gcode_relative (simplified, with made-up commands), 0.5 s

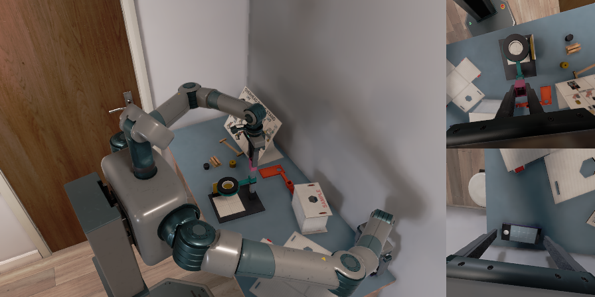R 746 -417 42, 10 -2 -99, 21 98 0, 128. L 566 125 251, 1 0 -100, 26 96 0, 26. Base. Camera -147 -739 1317, 41 63 -66, 83 -56 -2

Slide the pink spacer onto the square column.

T2 G91 G1 X0.5 Y-0.4 Z-36.8 A0.2 B-0.2 C0.0 S20.5
